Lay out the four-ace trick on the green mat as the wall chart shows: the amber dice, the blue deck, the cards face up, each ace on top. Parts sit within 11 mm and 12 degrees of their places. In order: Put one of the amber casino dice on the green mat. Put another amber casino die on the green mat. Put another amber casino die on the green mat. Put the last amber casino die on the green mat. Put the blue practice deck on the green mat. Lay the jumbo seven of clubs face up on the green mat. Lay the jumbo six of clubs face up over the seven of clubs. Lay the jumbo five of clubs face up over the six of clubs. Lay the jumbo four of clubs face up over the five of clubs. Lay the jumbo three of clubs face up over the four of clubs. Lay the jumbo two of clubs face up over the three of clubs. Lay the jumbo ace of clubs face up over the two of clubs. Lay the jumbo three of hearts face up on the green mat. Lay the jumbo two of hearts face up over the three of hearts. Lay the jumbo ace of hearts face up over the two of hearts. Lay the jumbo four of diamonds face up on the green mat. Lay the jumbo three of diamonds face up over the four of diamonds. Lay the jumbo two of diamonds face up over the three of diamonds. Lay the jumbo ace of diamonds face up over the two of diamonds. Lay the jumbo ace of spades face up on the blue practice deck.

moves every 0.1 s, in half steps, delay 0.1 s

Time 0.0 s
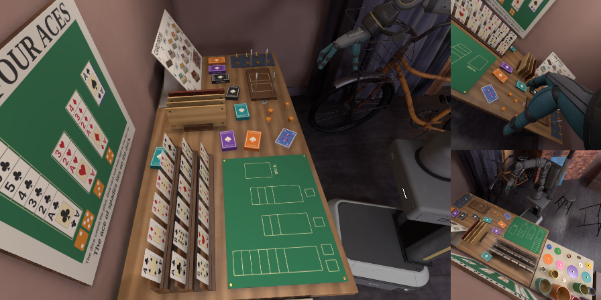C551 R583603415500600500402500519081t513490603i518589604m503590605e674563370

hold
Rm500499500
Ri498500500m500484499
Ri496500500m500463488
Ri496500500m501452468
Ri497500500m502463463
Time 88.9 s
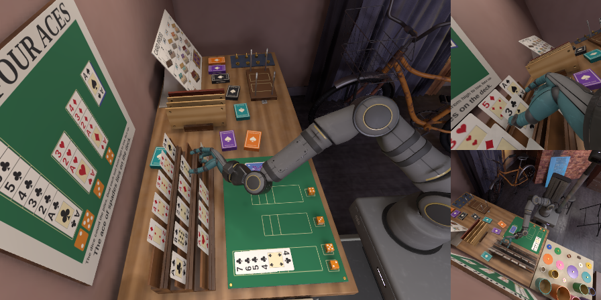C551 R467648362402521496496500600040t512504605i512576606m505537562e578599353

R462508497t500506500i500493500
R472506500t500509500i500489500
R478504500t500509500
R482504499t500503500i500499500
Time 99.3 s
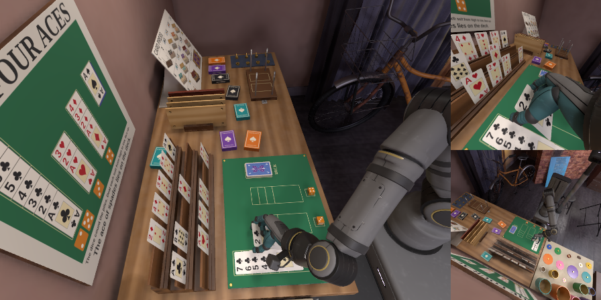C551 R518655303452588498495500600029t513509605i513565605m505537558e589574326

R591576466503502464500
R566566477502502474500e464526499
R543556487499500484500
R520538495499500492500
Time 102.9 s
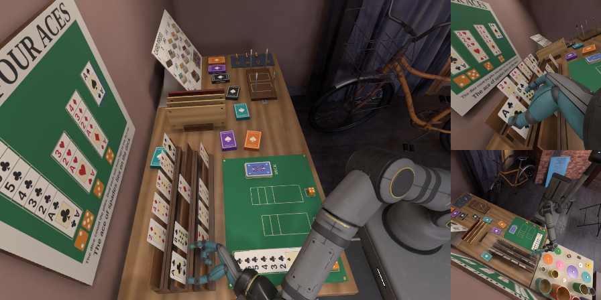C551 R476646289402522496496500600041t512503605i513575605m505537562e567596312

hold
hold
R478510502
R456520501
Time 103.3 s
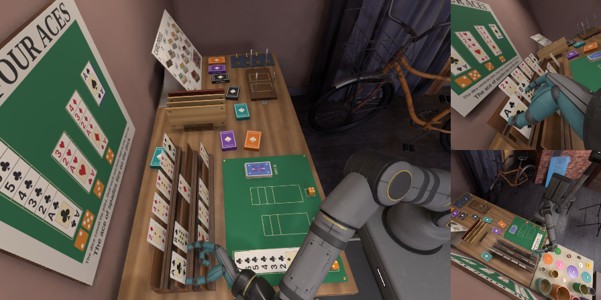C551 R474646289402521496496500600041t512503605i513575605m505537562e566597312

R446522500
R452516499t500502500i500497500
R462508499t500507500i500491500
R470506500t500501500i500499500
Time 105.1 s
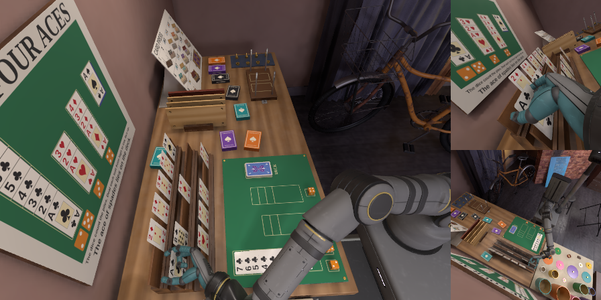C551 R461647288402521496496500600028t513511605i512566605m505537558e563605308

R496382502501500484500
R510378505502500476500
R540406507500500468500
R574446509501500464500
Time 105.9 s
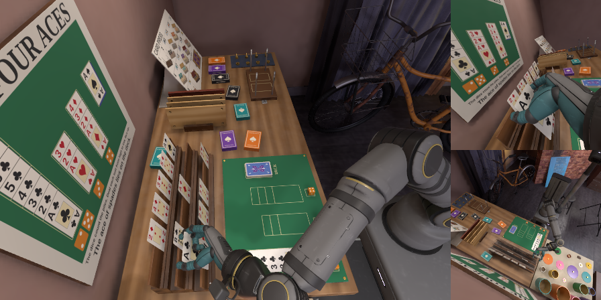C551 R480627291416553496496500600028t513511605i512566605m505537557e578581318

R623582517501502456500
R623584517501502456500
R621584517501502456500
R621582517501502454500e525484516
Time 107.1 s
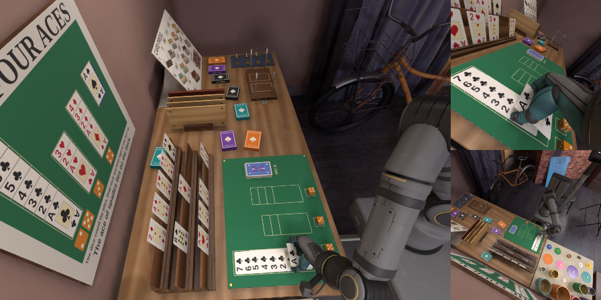C551 R539669297468595499496500600028t513511605i512566605m505537557e586575324

R502512502500500498500t500501500i500499500
Rt500499500i500501500
Rt500499500i500502500
Rt500498500i500502500
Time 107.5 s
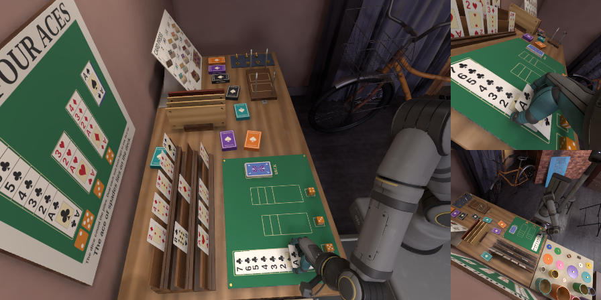C551 R539672298469595499496500600030t513509605i512567605m505537557e585576324

Rt500497500i500502500
Rt500494500i500507500m500500501
Rt500491500i500510500m500500503
Rt500494500i500508500m500500504
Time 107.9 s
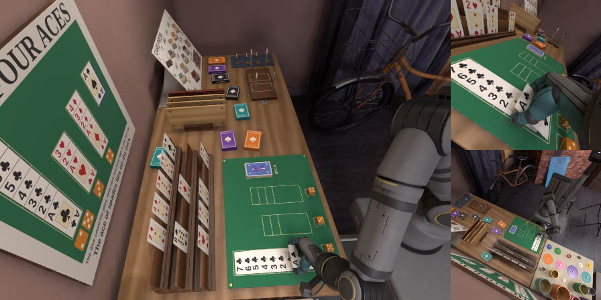C551 R539672298469595499496500600036t512505605i512572606m505537558e585576324

hold
Rm500500502
hold
Rm500500501
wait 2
R496490504500500502500
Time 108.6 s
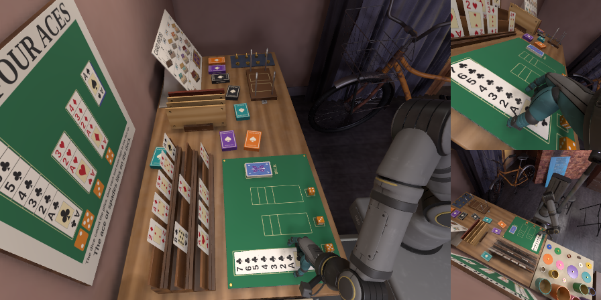C551 R539672298469595499496500600044t512501605i512578605m505536562e585576324

R487478509500500504500
R466462522499500514500
R443452534498500522500t500502500i500498500
R416446550500500534500
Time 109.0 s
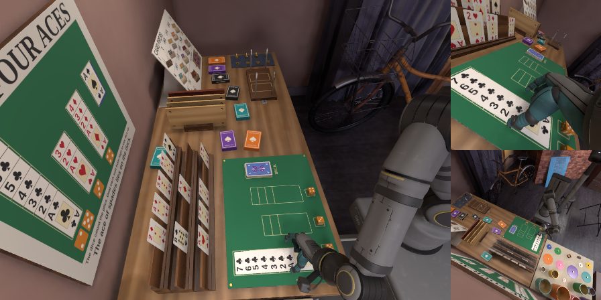C551 R534666301462593498496500600044t512501605i512578605m505536562e589573325

R397444563499500542500t500504500i500496500m500500498e525488516
R387444570499500546500t501500500i501500500m500500501e515496519
R384444574497500548500t500504500i500497500m500500499e505502520
R383444572499500548500t500499500i500501500m500500501
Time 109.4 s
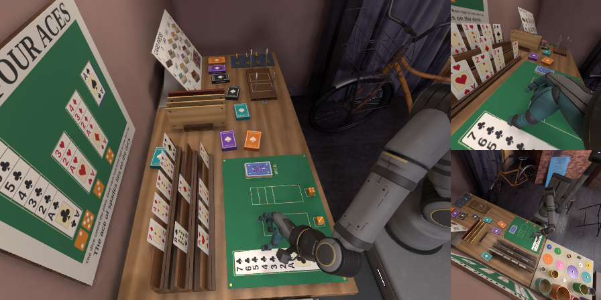C551 R513655313439579498496500600040t513503605i513575606m505536562e592572328

R383446572499500548500t499500500
R381450572499500548500t500499500
R381454572498498550500
R377462571498498550500e451546535
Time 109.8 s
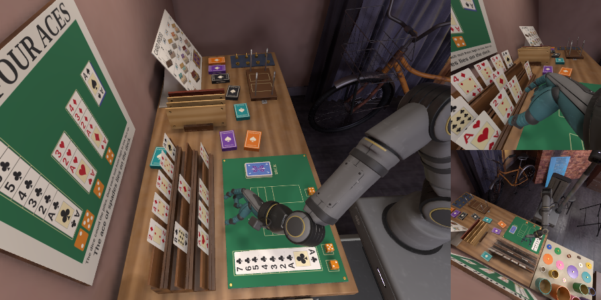C551 R491645326419558497496500600040t513503605i512576606m505536562e588576332

R375472571498500550500e441560536
R377482571497500548500e435572533
R383490566497500544500e438578524
R408494552500498534500
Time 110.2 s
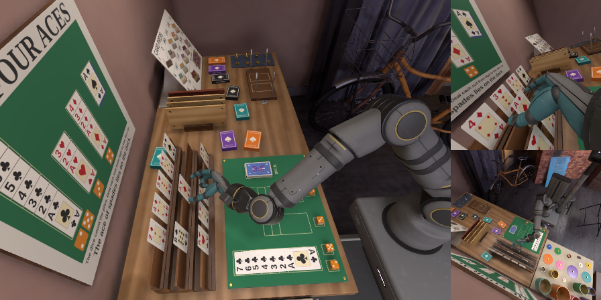C551 R468640339405532496496500600040t513503605i512576606m505536562e577588338

R435496535500500524500
R467498518499500516500
R485500507499500508500
hold
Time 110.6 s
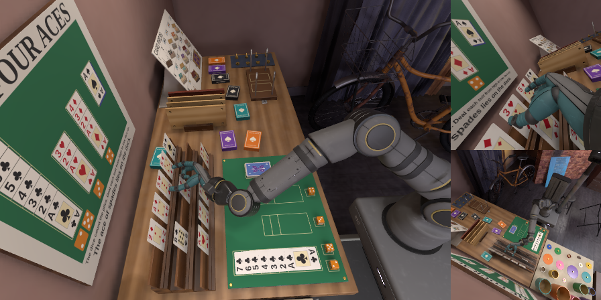C551 R459639343402521496496500600040t513503605i512576606m505536562e572594339

hold
hold
hold
R478510500
R458518499
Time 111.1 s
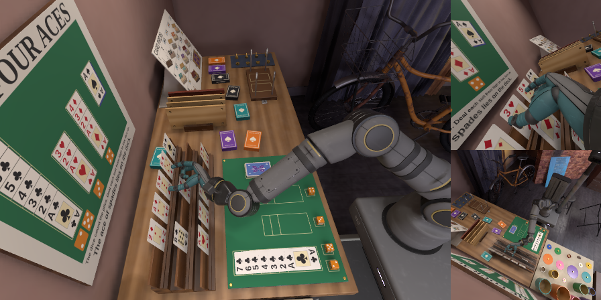C551 R458640343402521496496500600040t513503605i512576606m505536562e572595338

R448520498
R454514497t500502500i500498500
R462508497t500507500i500493500
R470506498t500504500i500497500
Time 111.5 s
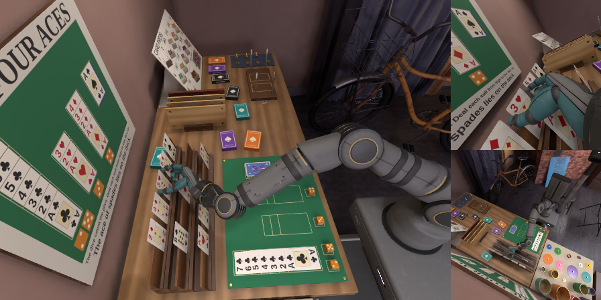C551 R450643343402521496496500600038t513505605i512574606m505536562e566604335

R478504500t500503500i500497500m500500499
R482502501t500503500i500497500m500500497
hold
R494500500t500500499i500499500m500500501
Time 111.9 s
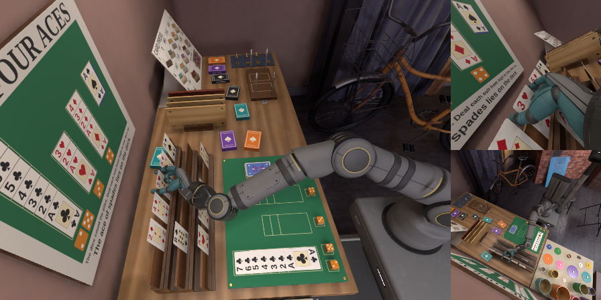C551 R446643343402521496496500600032t513509605i512570606m505537560e564607334

R500500500t500504500i500496500
Rt500499500
Ri500496500
Rt500504500m500500499
Rt500506500m500500498
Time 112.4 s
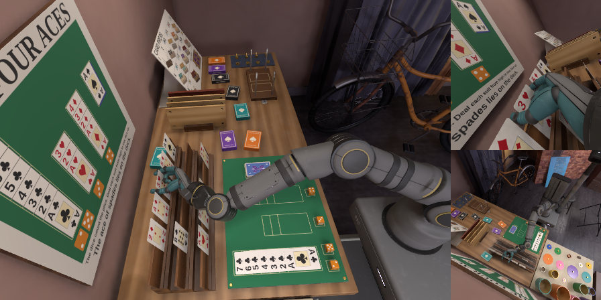C551 R446644343402521496496500600031t513509604i512567606m505537562e564607334

R500496500t500507500m500500497
R498486500i500497500m500500497
R496468500
R492438501500500496500m500500498
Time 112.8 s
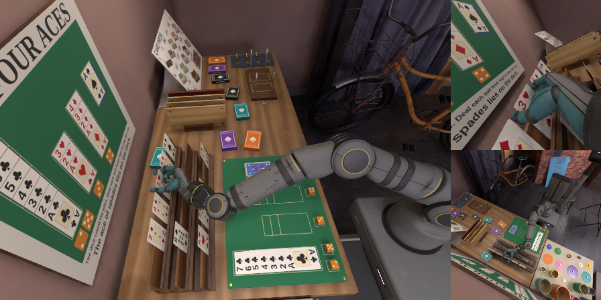C551 R445641343402521496496500600028t513511605i512567606m505537559e564607333

R492410501501500492500i501496500
R496386500501500486500
R506380496499500480500
R531400492500500472500
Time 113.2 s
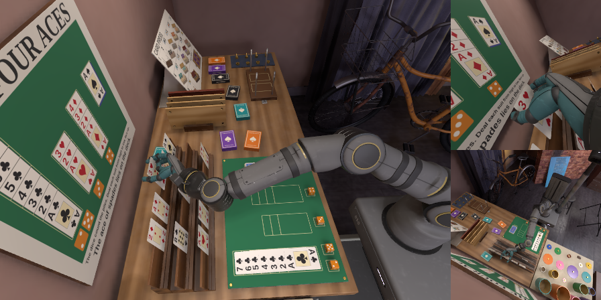C551 R445623343404528497496500600028t512511605i513567606m505537558e567599332

R561436486500500468500
R592484481503500464500e562424525
R612524474503500462500e571426523
R618556472503500462500
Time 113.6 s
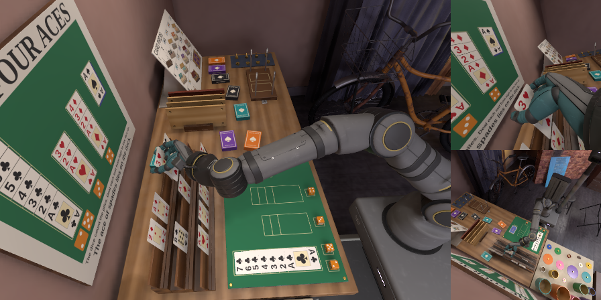C551 R459618339412548497496500600028t512511605i513567606m505537558e577586335

R618574470501500460500
R614582472501500460500
R614586472501500460500
R612586472501500460500
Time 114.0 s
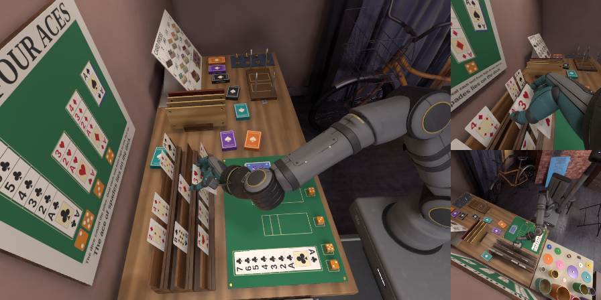C551 R481632333426567497496500600028t512511605i513567606m505537558e588577335

R612586472501500460500
R612586472501502460500e524484496
R612588472501502460500
R612588472501502460500
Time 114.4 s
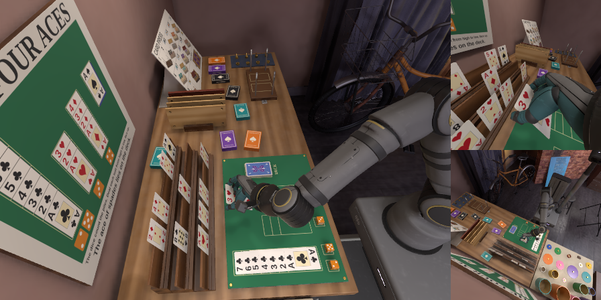C551 R502648328444583498496500600028t512511605i513567606m505537558e593573333

R610586472503500460500t502504500
R600582475503500464500
R586576480500500470500
R561564486499500480500
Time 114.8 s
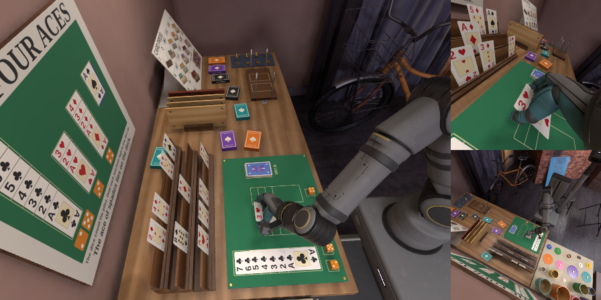C551 R522664323464593499496500600028t514511605i513567606m505537558e593573332

R537550493499500488500
R516536497500500494500
R506524500t500503500i500497500
Rt500501500i500499500
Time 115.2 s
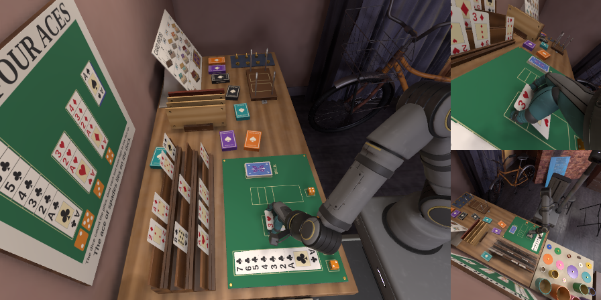C551 R527671322469595499496500600028t514511605i513567606m505537558e590575333

Rt500499500i500501500
R500500500t500499500
Rt500498500i500502500
Rt500497500i500503500
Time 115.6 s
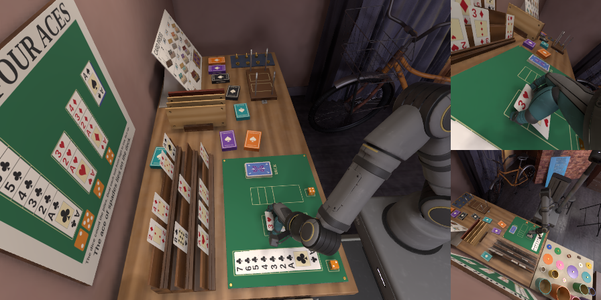C551 R527672322469595499496500600031t514510605i513569606m505537558e589575333

Rt500494500i500506500m500500501
Rt500491500i500509500m500500503
Rt499494500i500506500m500500504
hold
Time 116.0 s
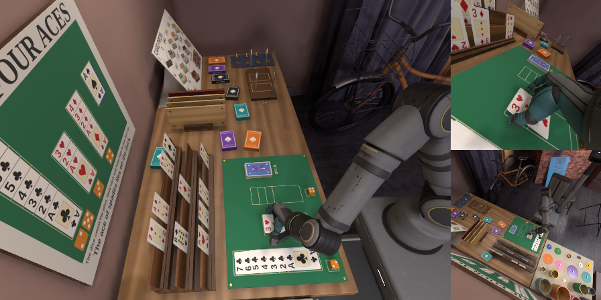C551 R527672322469595499496500600042t514502605i513577606m505536560e589575333

Rt499499500m500500502
hold
Rm500500501
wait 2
R496490502500500502500
R492478501499500508500e514492501
R476468504499500520500
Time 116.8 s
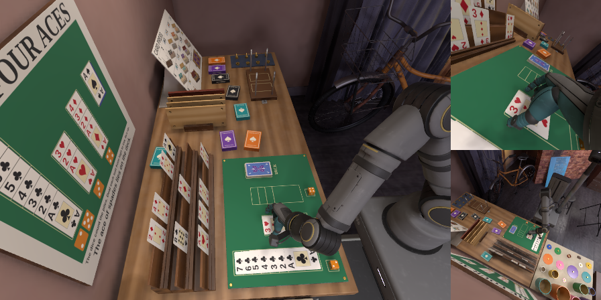C551 R526671322468595499496500600043t513501605i513577606m505536562e590574333

R457464507498500534500t500501500i500498500
R439466508499500548500t500502500
R431470509498500558500t500503500i500497500m500500498
R425474509498500562500t500499500i500501500m500501500
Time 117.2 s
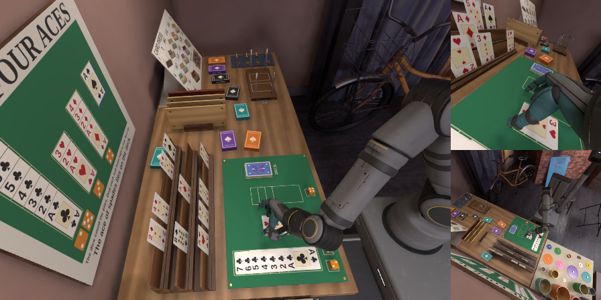C551 R518664323447585498496500600042t513502605i513576606m505536562e592573332

R423474511495500564500t500503500i500497500m500500499
R423474509497500564500t500500499i500501500m500500501e457534515
R423476509497500564500t500503500i500497500
R423476509497500564500t500499500i500501500
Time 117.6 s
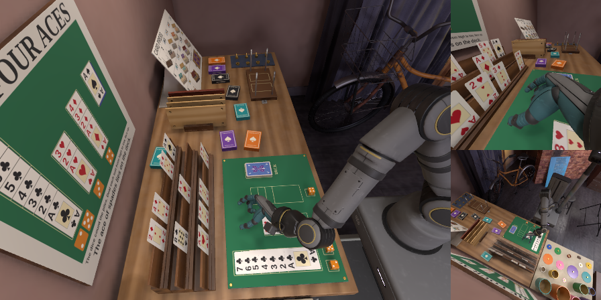C551 R503659325419559497496500600039t513504604i513575606m505537562e585579334

R425478509498498562500
R439482508498500550500
R458488505497500536500
R476492502498500522500
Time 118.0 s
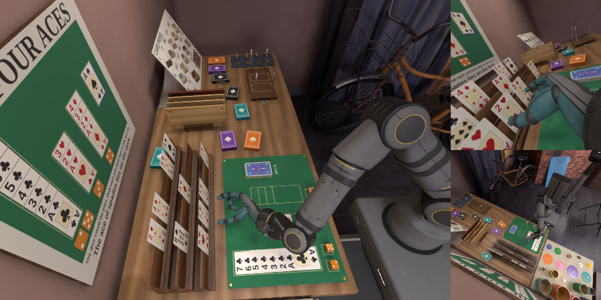C551 R490654326404527496496500600040t513503605i513575606m505537562e576587335

R490496501
hold
hold
hold
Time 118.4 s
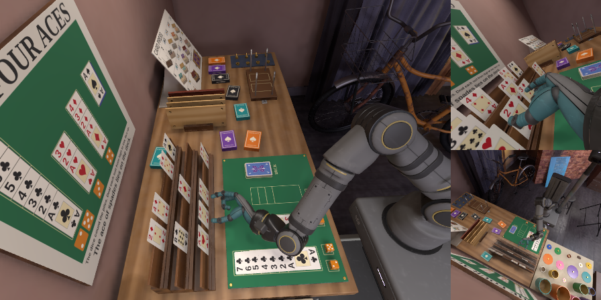C551 R488653326402521496496500600040t513503605i513575606m505537562e575588335

R478510500
R458518499
R446520498
R452514499t500502500i500499500
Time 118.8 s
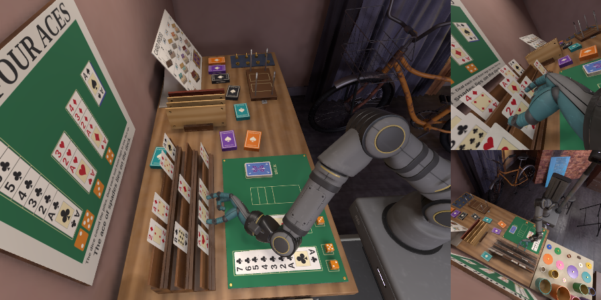C551 R482656326402521496496500600041t513503605i513575606m505537562e572593334

R462508499t500508500i500493500
R472506498t500501500i500500499
R478504500t500503500i500497500m500500499
R482502501t500503500i500497500m500500497
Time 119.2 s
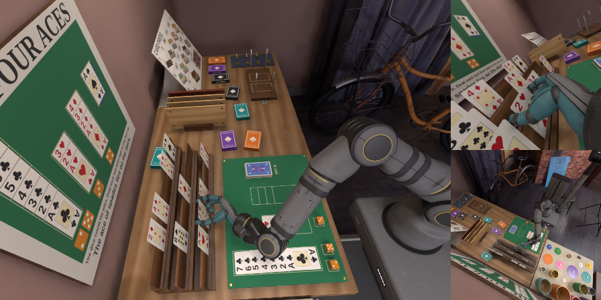C551 R475657326402521496496500600036t513506605i513573605m505537562e569596333

R488502499
Rt501500500i500498500m500500501
Rt500504500i500495500
hold
Ri500499500
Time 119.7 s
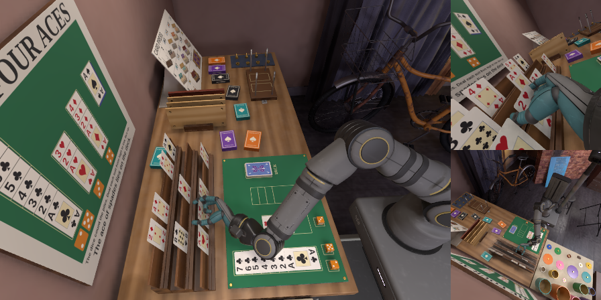C551 R474658326402521496496500600029t513510605i513567606m505537562e569597333

Rt500502500i500498500
Rt500503500i500497500m500500498
R500498502i500495500m500500497
R498488502t500504500
R498474500m500500497
R510456499501500492500
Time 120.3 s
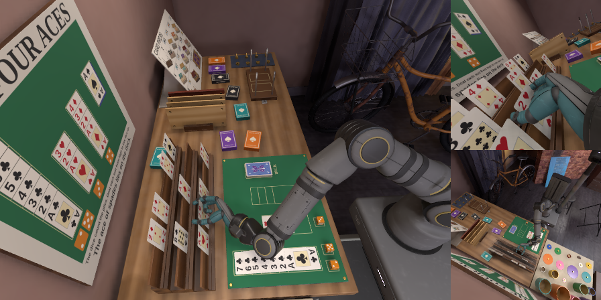C551 R474656326402521496496500600029t513510605i513566606m505537559e569596333

R528446500501500482500e541446509
R558456500502500466500
R586478500501500454500
R607506494502500444500
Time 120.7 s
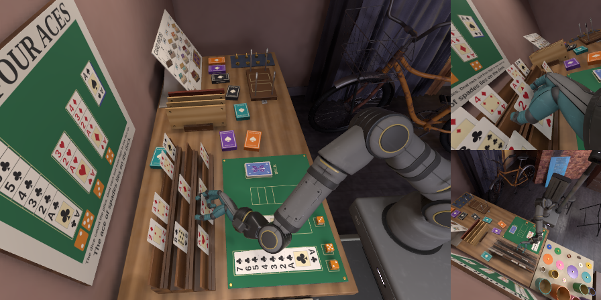C551 R481649326406534496496500600029t513510605i513566606m505537558e579584334

R617526492502500438500
R619540493503500436500
R619544493503500436500e555460486
R617546490503500436500e545470489
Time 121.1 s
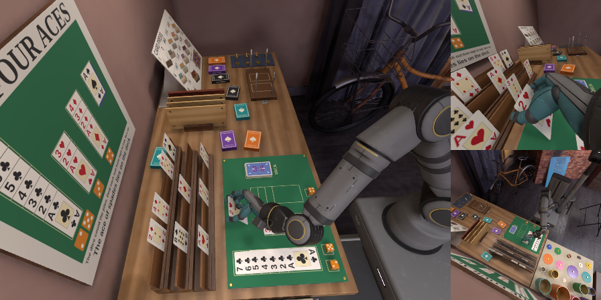C551 R502654324425566497496500600029t513510605i513566606m505537558e591573331

R615546490503500436500e537476491
R609546492502500438500e525484492
R597544493502502444500e512494499
R571544495501502460500
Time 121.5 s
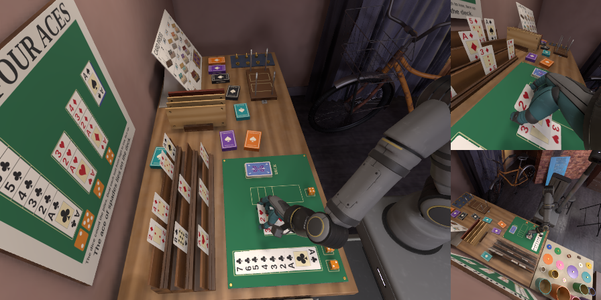C551 R524663323455589498495500600029t513510605i513566606m505537558e597570330

R544542497500500476500
R522534500501500488500
R510524501t500503500i500497500
R502514500t500501500i500499500
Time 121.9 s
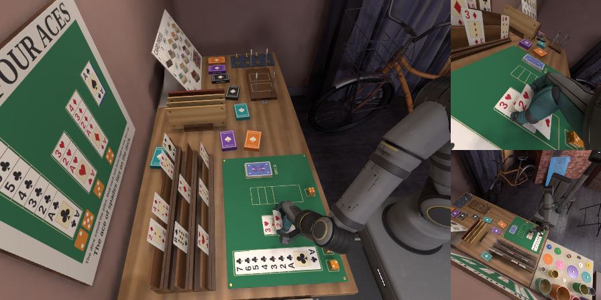C551 R533671322469595499496500600029t513510605i513566606m505537558e594572331

Rt500499500i500501500
Rt500499500
Rt500498500i500502500
Rt500497500i500503500
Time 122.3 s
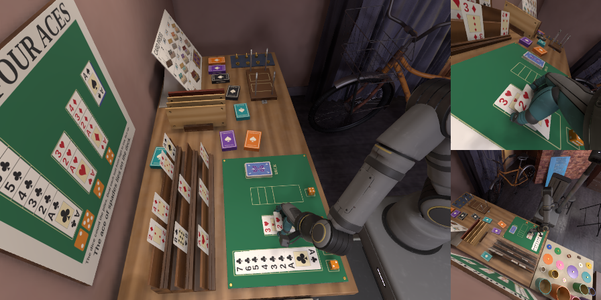C551 R533672322469595499496500600031t512509605i513568606m505537558e593572331

Rt500494500i500507500m500500501
Rt500491500i500510500m500500503
Rt500494500i500507500
Rm500500503
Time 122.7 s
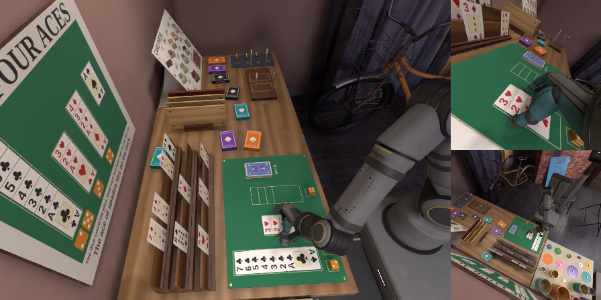C551 R533672322469595499496500600043t512501605i512577606m505537560e593572331

Rm500500502
hold
Rm500500501
hold
Rt500501500
hold
R500498500
R496490500500500502500
R490480497499500508500
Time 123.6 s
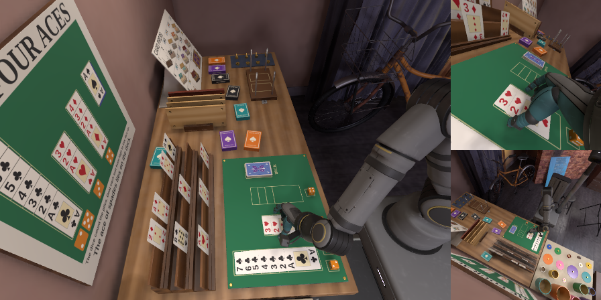C551 R533671322469595499496500600044t512501605i512578606m505537562e594572331

R471470492499500520500
R451464484498500534500t500502500i500499500
R431466477497500548500i500498500
R422470474498500558500t500504500i500497500m500500498
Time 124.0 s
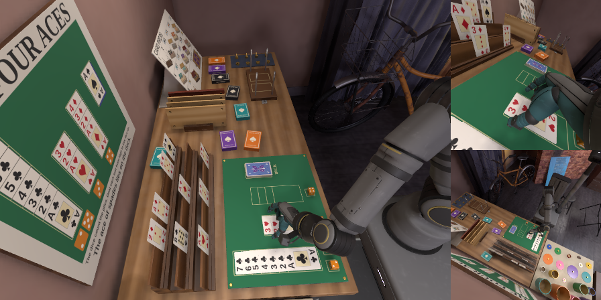C551 R524665319452587498496500600042t512502605i512577606m505537562e594571329

R416474472498500562500t501500500i500501500m500500501e454526499
R414474472497500564500t500503500i500497500m500500499e444536500
R412474472497500564500t500499500i500500499m500500501e438544500
R412476472497498564500
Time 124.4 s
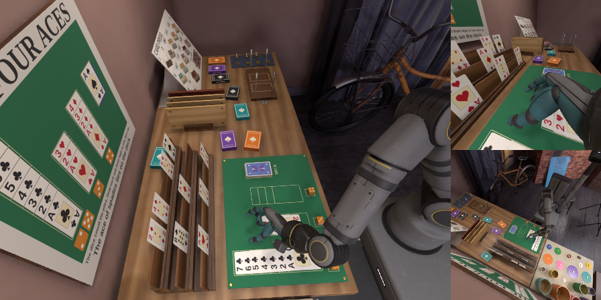C551 R508660314422563497496500600039t513504605i513574605m505537562e585577329

R412476472497498564500i500501500
R416478474496500562500
R431482479496500550500
R451488484499500536500
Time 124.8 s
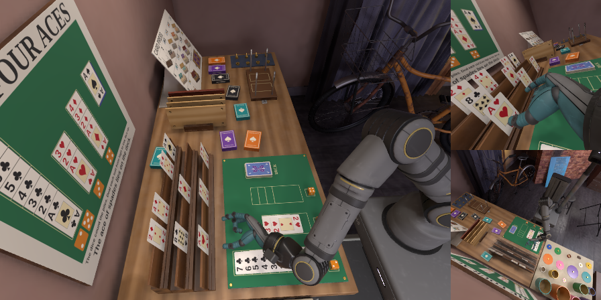C551 R492655309405530496496500600041t512503605i512576605m505537562e574587326

R473492492500500522500
hold
hold
hold
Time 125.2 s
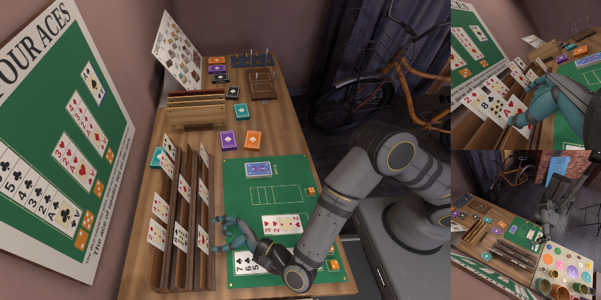C551 R488653308402521496496500600041t512503605i512575605m505537562e571590324

R478508498
R456516497
R444518496
R450514498t500502500i500498500
